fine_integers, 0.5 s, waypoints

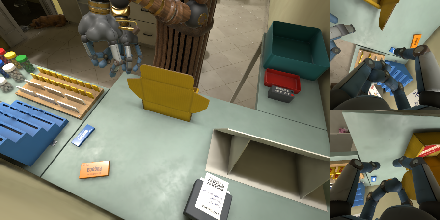R 411 108 930, 35 34 -87, 25 86 44, 55, tips 0 -32 179, 42 0 179, 0 42 179, 25 0 114. L 533 171 1051, 28 5 -96, -8 100 3, 75, tips 0 47 179, -9 0 161, 0 -47 179, 25 0 114. Base. Camera 720 666 1463, -41 -40 -82, -70 71 1
41125,10764,93023,4748,27376,5923,5455,0,-3200,17923,4228,-2,17889,0,4215,17884,2549,27,11389,53277,17051,105059,-1123,28489,598,7484,0,4715,17877,-928,1,16098,4,-4730,17906,2523,6,11356,0,0,0

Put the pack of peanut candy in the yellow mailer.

41124,10794,93008,4741,27376,5918,5554,0,-3198,17926,4238,29,17949,0,4271,17861,2544,-22,11433,67486,27295,98264,6243,28780,84,7481,0,4762,17847,-975,2,16028,4,-4787,17912,2537,7,11362,8,1,-4
